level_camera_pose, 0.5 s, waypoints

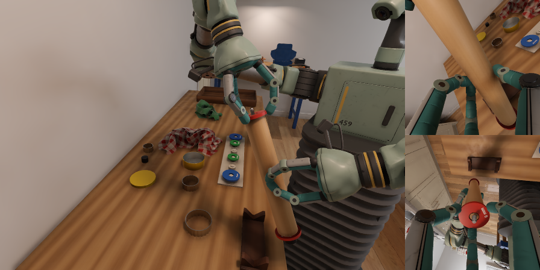R 108 162 416, 36 88 -32, 66 0 75, 49, tips 0 -30 147, 31 18 146, -28 16 146. L 153 285 356, -79 47 40, 49 10 87, 26, tips 0 47 146, 5 -6 143, -5 -6 143. Base. Camera 513, 1 46 89, 100 -3 0
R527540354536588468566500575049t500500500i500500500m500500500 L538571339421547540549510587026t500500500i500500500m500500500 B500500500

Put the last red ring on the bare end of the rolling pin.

R527540354536588468566500575055t500497500i502501500m497502500 L538571339421547540549510587023t500471492i477517479m523517479
